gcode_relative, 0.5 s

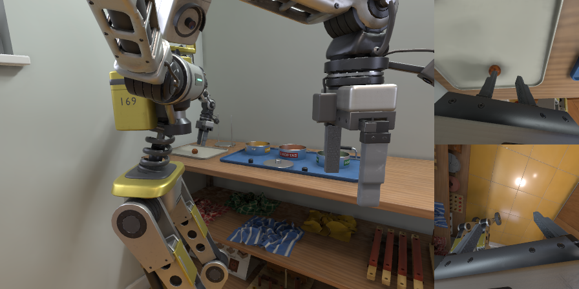R 376 -413 212, 0 0 -100, 0 -100 0, 110. L 10 570 65, -21 -17 -96, 61 -79 0, 40. Base. Camera 239 -756 332, -10 97 -20, 99 10 -4

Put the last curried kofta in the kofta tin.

T2 G91 G1 X-31.9 Y7.3 Z-1.6 A-0.7 B1.0 C0.1 S41.7
